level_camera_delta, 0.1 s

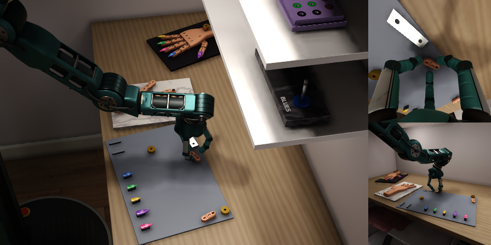R 36 1353 1185, 10 99 -5, 63 -10 -77, 35, tips 0 -26 152, 22 13 152, -22 13 152. Base. Camera 1389, 0 72 70, 100 0 0

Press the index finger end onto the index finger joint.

R499510500500499505500t500500500i500500500m501500500 B500500500
